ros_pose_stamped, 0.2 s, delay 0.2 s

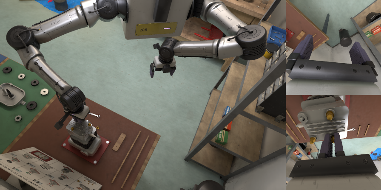R 407 -416 249, 0 0 -100, -58 -82 0, 10. L 250 12 319, 0 0 -100, 0 100 0, 94. Base. Camera 877 -327 1164, -50 21 -84, 22 97 12
right_pose: {position: {x: 0.4073, y: -0.4163, z: 0.2490}, orientation: {x: -0.953, y: 0.303, z: -0.001, w: 0.002}}
right_gripper: {position: 0.0098}
left_pose: {position: {x: 0.2503, y: 0.0115, z: 0.3191}, orientation: {x: 0.000, y: -1.000, z: 0.000, w: 0.000}}
left_gripper: {position: 0.0940}
base: {forward: 0.0000, left: 0.0000, turn_left: 0.000}

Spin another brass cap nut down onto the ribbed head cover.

right_pose: {position: {x: 0.4073, y: -0.4165, z: 0.2492}, orientation: {x: -0.707, y: 0.708, z: 0.001, w: 0.004}}
right_gripper: {position: 0.0091}
